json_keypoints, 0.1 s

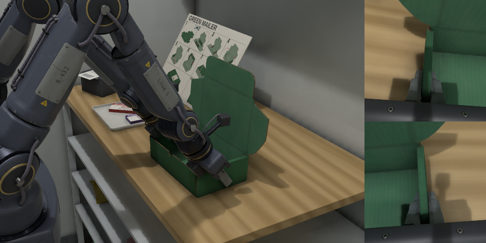R 548 -215 826, 59 4 -81, 7 -100 0, 9. L 542 10 826, 59 4 -80, 7 -100 0, 9. Base. Camera 17 -1002 1411, 42 80 -42, 89 -46 0
{"right": {"points": [477.6, -219.7, 922.6, 547.1, -200.3, 825.6, 549.1, -229.5, 825.6]}, "left": {"points": [470.5, 5.3, 922.1, 542.6, -4.4, 825.5, 540.5, 25.0, 825.5]}, "base": [0.0, 0.0, 0.000]}

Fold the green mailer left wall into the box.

{"right": {"points": [476.0, -220.1, 916.7, 545.5, -201.5, 819.7, 547.5, -228.7, 819.8]}, "left": {"points": [464.0, 5.3, 898.2, 542.4, -3.6, 806.8, 540.8, 23.4, 806.8]}, "base": [0.0, -0.1, -0.001]}
